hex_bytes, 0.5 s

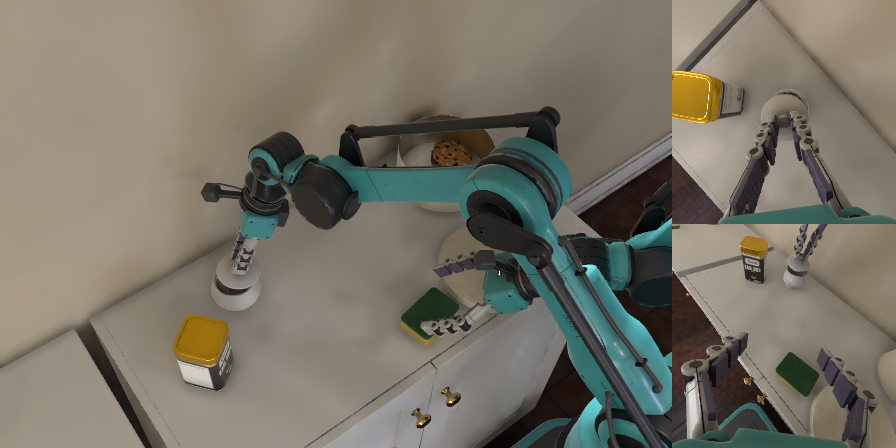R 159 1061 669, -74 65 19, 25 0 97, 100. L -166 1093 770, -30 95 -4, -10 1 99, 18. Camera 2045, 0 79 61, 100 0 0

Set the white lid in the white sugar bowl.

7FE7FE7FB80080080023480981D876800800800ECA
